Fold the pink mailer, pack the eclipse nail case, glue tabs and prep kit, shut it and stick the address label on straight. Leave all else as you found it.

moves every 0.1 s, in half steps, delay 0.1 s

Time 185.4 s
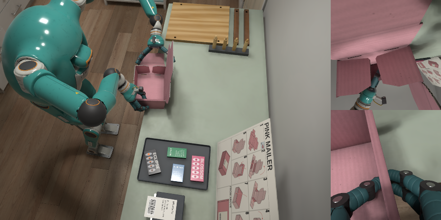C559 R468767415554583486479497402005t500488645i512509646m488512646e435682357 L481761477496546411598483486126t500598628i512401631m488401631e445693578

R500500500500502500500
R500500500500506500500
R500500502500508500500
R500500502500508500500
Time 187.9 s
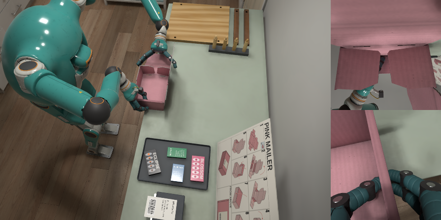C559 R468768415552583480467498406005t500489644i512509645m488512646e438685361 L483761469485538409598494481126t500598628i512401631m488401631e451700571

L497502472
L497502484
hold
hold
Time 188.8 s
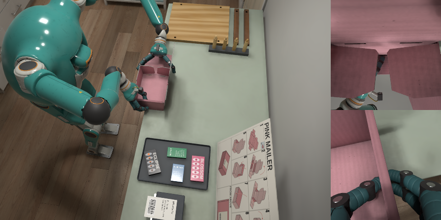C559 R468768415552583480467498406005t500489644i512509645m488512646e438685361 L482762464485537408598495481126t500594632i512405633m488405634e452701569

Lt500499502i500505503m500503501
Lt500500502i500503502m500502501
Lt500498501i500504502m500505503
Lt500488506i500512506m500513507
Lt500498501i500502501m500503502
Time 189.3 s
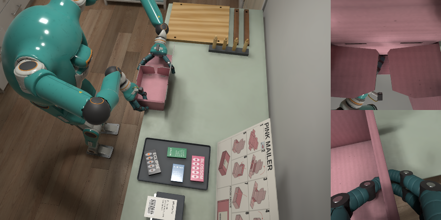C559 R468768415552583480467498406005t500489644i512509645m488512646e438685361 L482762464485537408598495481126t500590636i512412637m488410637e452701569

Lt500502499i500498499
L502500498t500497502i500500501m500504502
Lt500490505i500507503m500509504
Lt500489506i500508504m500510505
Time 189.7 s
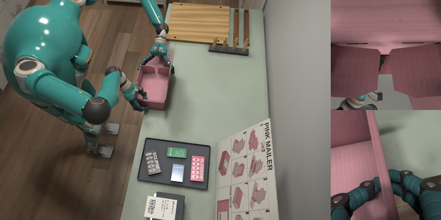C559 R468768415552583480467498406005t500489644i512509645m488512646e438685361 L482762464485537408598494481126t500587637i512415639m488413638e452701569

Lt500492505
Lt500494503m500506503
Lt500496502m500503502
Lt500498501i500502501m500501501
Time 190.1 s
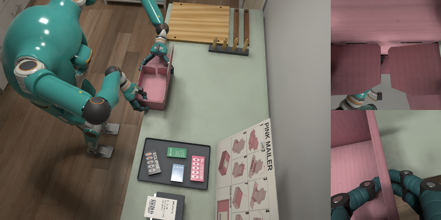C559 R468768415552583480467498406005t500489644i512509645m488512646e438685361 L482762464485537408598494482126t500584639i512417640m488417640e452701569

Lt500501500i500500501m500499500
Lt500502499
Lt500502499i500499500m500498499
Li500501500m500499500
Li500499499
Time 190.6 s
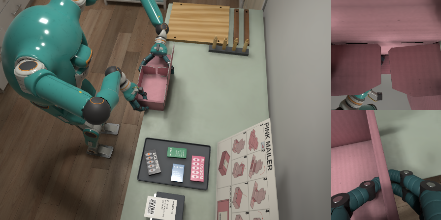C559 R468768415552583480467498406005t500489644i512509645m488512646e438685361 L482762464485537408598495481126t500587637i512416640m488415640e452701569

Lt500499501
Lt500496502i500501500m500503501
L498500500t500495503i500503502m500504502
L496500501i500502501m500503501
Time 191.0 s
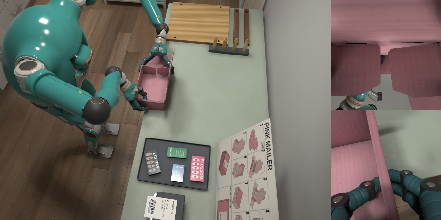C559 R468768415552583480467498406005t500489644i512509645m488512646e438685361 L482762464485537408598495482126t500587638i512416640m488416640e452701569

L496500501t500495503i500503502m500503502
L496500499
Lt500496502i500501501m500501501
Lt500498501
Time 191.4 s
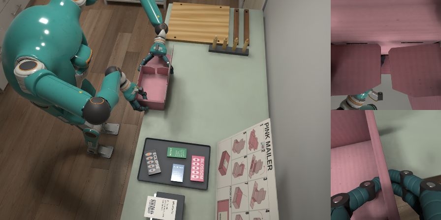C559 R468768415552583480467498406005t500489644i512509645m488512646e438685361 L481762464485537408598495482126t500586638i512416641m488416641e452701569

Lt500499501i500499500m500500499
Li500499499
Lt500499500m500499499
Lt500499500
Lt500496502i500502501m500502501
L502500500t500489506i500508504m500508504
Lt500479509i500516506m500516507
Lt500474510i500521508m500521508
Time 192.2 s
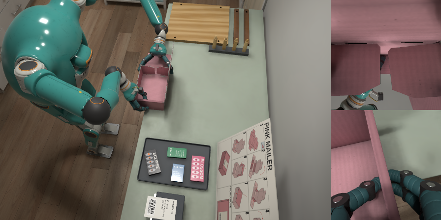C559 R468768415552583480467498406005t500489644i512509645m488512646e438685361 L481762464485537408598495482126t500584639i512417641m488418641e452701569

Lt500481507i500517506m500516506
Lt500487505i500514505m500512504
Lt500490504i500509504m500508503
Lt500494503i500507503m500505503
Lt500498501i500504502m500502501
Lt500501500i500502501m500500501
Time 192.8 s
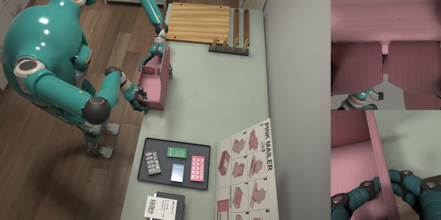C559 R468768415552583480467498406005t500489644i512509645m488512646e438685361 L481762464485537408598494481126t500580641i512420642m488421642e452701569

Lt500502499i500501501m500499500
Lt500503499i500499500m500498499
Rt500508497m500491497 Lt500500501i500502502m500501501
Lt500499501m500501501
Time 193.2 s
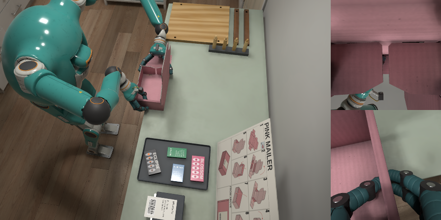C559 R468768415552583480467498406005t500489644i512509645m488512646e438685361 L481762464485537408598495481126t500585640i512418642m488418642e452701569

Lt500498501i500502501m500501501
Lt500504498i500500499m500498499
Lt500508494i500500499m500496498
Lt500510492m500495497
Lt500509493i500500501m500498499
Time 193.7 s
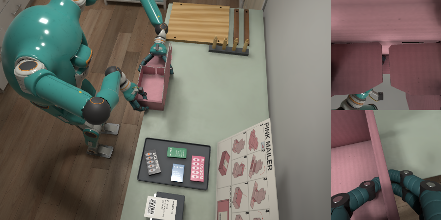C559 R468768415552583480467498406005t500488645i512509645m488512646e438685361 L481762464485537408598495481126t500590636i512418641m488416641e452701569

Lt500503497m500501500
Lt500498502m500502501
Lt500495504
hold
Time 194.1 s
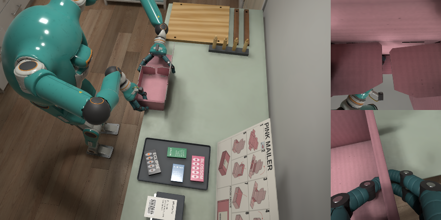C559 R468768415552583480467498406005t500488645i512509645m488512646e438685361 L481762464485537408598495481126t500594633i512417642m488416640e452701569

hold
Lt500499501
hold
hold
Lt500499501
hold
Lt500500501
hold
Lt500500501
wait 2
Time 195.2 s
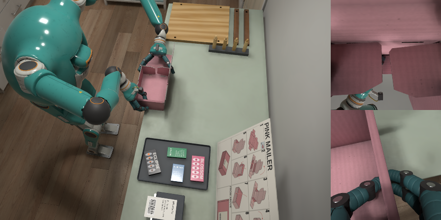C559 R468768415552583480467498406005t500488645i512509645m488512646e438685361 L481762464485537408598494482126t500593636i512417642m488416641e452701569

Lt500497501
Lt500499499
Lt500501498
Lt500500499
Lt500499500
Lt500499501
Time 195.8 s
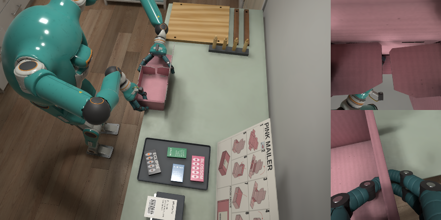C559 R468768415552583480467498406005t500488645i512509645m488512646e438685361 L481762464485537408598495481126t500591635i512417642m488416641e452701569

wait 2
L500502500499500496500
L500506500501500494500
L500508500501500492500
L500506500499500492500t500500501
L500506500499500492500
